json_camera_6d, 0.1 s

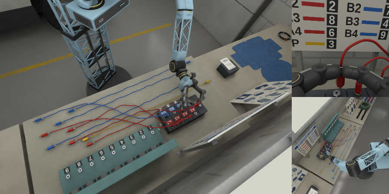R 308 32 827, 36 85 -37, -93 30 -22, 0, tips 0 -11 159, 30 98 174, 0 12 160, -30 98 175. Base. Camera 907, 6 -44 -89
{"arm": {"position": [0.308, 0.032, 0.827], "rotation": [0.079, -0.425, -0.902, -0.929, 0.297, -0.222], "gripper": 0.000, "thumb": [0.000, -0.011, 0.159], "index": [0.030, 0.098, 0.174], "middle": [0.000, 0.012, 0.160], "ring": [-0.030, 0.098, 0.175]}, "base": [0.000, 0.000, 0.000]}

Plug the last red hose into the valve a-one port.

{"arm": {"position": [0.320, 0.063, 0.829], "rotation": [0.077, -0.430, -0.900, -0.927, 0.301, -0.223], "gripper": 0.000, "thumb": [0.000, 0.012, 0.141], "index": [0.030, 0.095, 0.175], "middle": [0.000, -0.021, 0.134], "ring": [-0.030, 0.096, 0.176]}, "base": [0.000, 0.000, 0.000]}
